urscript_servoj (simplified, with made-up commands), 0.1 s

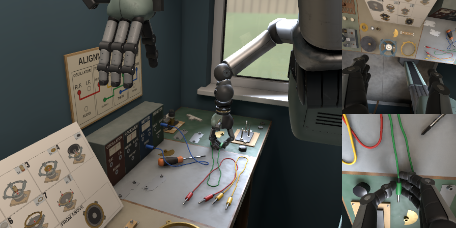R joints 86 74 -122 113 -57 -14 121, 368 -407 19, -1 0 -100, 100 8 -1, 8, tips 0 -14 144, 23 9 145, 0 12 146, -23 10 146. L joints -10 142 40 117 -78 54 -122, 402 271 495, 0 0 -100, 0 -100 0, 126, tips 0 76 145, 23 -74 147, 0 -74 147, -23 -74 147. Torso joints 842. Base. Camera 139 767 622, 34 -87 -37, -93 -36 0
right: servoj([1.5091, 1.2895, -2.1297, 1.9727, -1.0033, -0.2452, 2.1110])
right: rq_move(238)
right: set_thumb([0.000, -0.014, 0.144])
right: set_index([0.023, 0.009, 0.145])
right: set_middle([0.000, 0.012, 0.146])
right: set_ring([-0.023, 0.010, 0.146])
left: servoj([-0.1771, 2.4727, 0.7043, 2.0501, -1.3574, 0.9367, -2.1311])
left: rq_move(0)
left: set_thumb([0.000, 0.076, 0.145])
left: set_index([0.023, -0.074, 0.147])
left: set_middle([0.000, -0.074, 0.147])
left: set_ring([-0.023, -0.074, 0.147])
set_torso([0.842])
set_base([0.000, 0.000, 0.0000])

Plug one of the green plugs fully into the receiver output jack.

right: servoj([1.5441, 1.3012, -2.1014, 2.0076, -1.0653, -0.2329, 2.1423])
right: rq_move(255)
right: set_thumb([0.000, 0.004, 0.135])
right: set_index([0.023, 0.002, 0.141])
right: set_middle([0.000, 0.001, 0.143])
right: set_ring([-0.023, 0.001, 0.143])
left: servoj([-0.1746, 2.4707, 0.7041, 2.0523, -1.3586, 0.9370, -2.1312])
set_base([0.000, 0.000, 0.0004])
